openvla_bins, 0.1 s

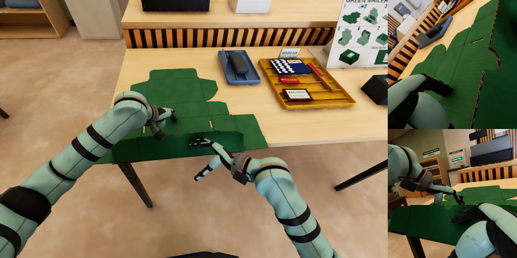R 2 88 493, -86 38 34, -16 -84 51, 81, tips 13 -11 103, 18 86 105, 3 95 104. L -95 -1 605, -2 59 80, -49 69 -53, 81, tips 14 9 103, 18 -88 105, 3 -93 105. Base. Head -8 39. Camera 1274, 3 -61 -79

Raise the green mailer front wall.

134 133 125 125 126 138 255 128 128 128 128 128 128 127 127 129 128 128 128 128 128 128 227 128 128 128 128 128 128 128 128 128 128 128 128 128 128
